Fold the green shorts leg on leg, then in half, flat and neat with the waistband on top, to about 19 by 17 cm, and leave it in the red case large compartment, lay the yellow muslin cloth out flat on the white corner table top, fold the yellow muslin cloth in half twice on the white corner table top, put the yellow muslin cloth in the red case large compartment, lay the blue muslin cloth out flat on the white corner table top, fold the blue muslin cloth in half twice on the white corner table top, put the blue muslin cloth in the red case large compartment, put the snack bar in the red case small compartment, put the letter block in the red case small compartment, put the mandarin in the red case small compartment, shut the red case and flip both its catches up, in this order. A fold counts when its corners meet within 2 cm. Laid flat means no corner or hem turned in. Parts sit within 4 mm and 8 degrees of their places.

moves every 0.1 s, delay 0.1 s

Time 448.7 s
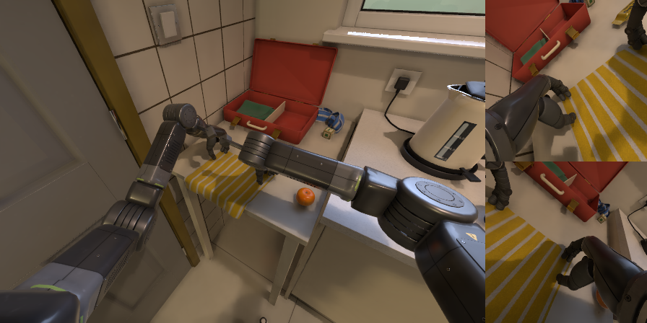C543 R516620359497600502552500585035t515522625i523572625m507572625r490540566l479539560e571573293 L476620390503600498436500423035t515479625i524428626m506429626r491460566l478461560e435602306 E513538

R501502499 L501501499500501501500
R501502499 L501501499
R500501499 L501502499m500499500
R500502499500499500500
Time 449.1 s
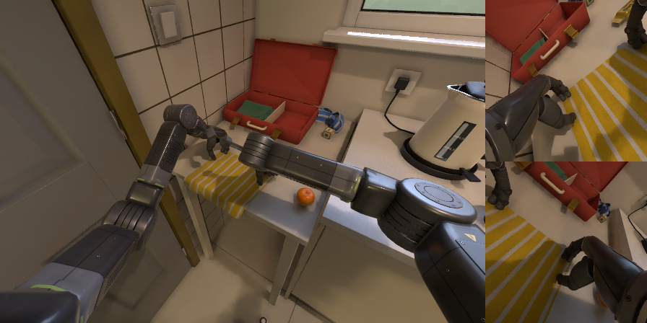C543 R516621360497600502552500585035t515522625i523572625m507572625r490540566l479539560e571573293 L476621390502600498435500424035t515479625i524428626m506429625r491460566l478461560e435602307 E513538

R501499499500500500500m500499500 L501499499
R501499499
Li499500499
hold
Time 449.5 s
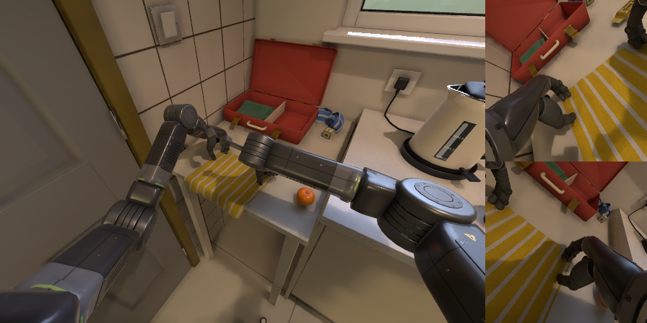C542 R514615359497600502552500585034t515522625i523572625m507571625r490540566l479539560e569568292 L474615390502600498435500424035t515479625i524428625m506429625r491460566l478461560e433596306 E513538

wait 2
R501499500500499500500 Lt500499499
R502500501t500500499m499500500 L501499500
R503500503 L502499502500499500500i501500501m500498501
R504500505m500501500 L504500504
